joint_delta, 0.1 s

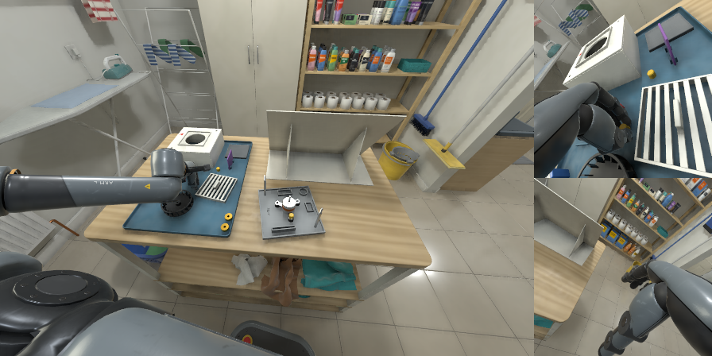R joints 6 81 52 104 -94 111 -172, 380 -419 371, 1 0 -100, 100 0 1, 96, tips 17 -13 122, 29 106 123, 6 107 125, -18 107 121. L joints 31 103 -60 131 37 -57 99, 497 396 21, 0 0 -100, -84 -54 0, 4, tips 17 -37 122, 24 -58 124, 6 -57 124, -13 -40 61. Torso joints 595. Base. Head 15 45. Camera 129 20 512, 68 18 -71, 25 -97 0

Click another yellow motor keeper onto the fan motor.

Rt500500500i500500500m500500500r500500500 L502503502502504499498496t503478491i499513495m500512495r500500497 B500500500
